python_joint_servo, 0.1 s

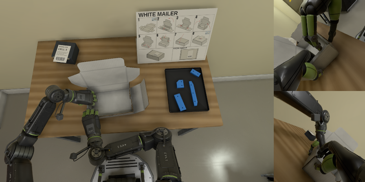R joints 47 8 -88 118 -24 -95 71, 411 91 77, 58 6 -81, 77 26 58, 28, tips 15 27 124, 20 73 126, 4 66 125, -12 64 121, -28 66 109. L joints 46 31 -43 88 79 -79 -59, 498 112 24, 15 -1 -99, 7 100 0, 6, tips 15 -36 124, 21 -59 125, 4 -57 124, -12 -57 121, -27 -63 109. Torso joints 425. Base. Camera 207 -127 938, 35 -3 -93, -7 -100 0
right.servo_j([0.825, 0.148, -1.544, 2.055, -0.414, -1.659, 1.233])
right.gripper.move(0.028)
right.move_thumb(0.015, 0.027, 0.124)
right.move_index(0.020, 0.073, 0.126)
right.move_middle(0.004, 0.066, 0.125)
right.move_ring(-0.012, 0.064, 0.121)
right.move_little(-0.028, 0.066, 0.109)
left.servo_j([0.810, 0.544, -0.749, 1.541, 1.371, -1.379, -1.038])
left.gripper.move(0.006)
left.move_thumb(0.015, -0.036, 0.124)
left.move_index(0.021, -0.059, 0.125)
left.move_middle(0.004, -0.057, 0.124)
left.move_ring(-0.012, -0.057, 0.121)
left.move_little(-0.027, -0.063, 0.109)
torso.move(0.425)
base.move(0.000, 0.000, 0.000)

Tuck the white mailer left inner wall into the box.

right.servo_j([0.819, 0.151, -1.545, 2.023, -0.400, -1.636, 1.238])
right.gripper.move(0.011)
right.move_thumb(0.015, 0.032, 0.123)
right.move_index(0.021, 0.067, 0.125)
right.move_middle(0.004, 0.067, 0.124)
left.servo_j([0.811, 0.542, -0.750, 1.534, 1.373, -1.381, -1.040])
left.gripper.move(0.000)
left.move_thumb(0.017, -0.041, 0.123)
left.move_index(0.021, -0.057, 0.124)
left.move_middle(0.004, -0.055, 0.123)
left.move_ring(-0.012, -0.058, 0.121)
left.move_little(-0.027, -0.064, 0.109)
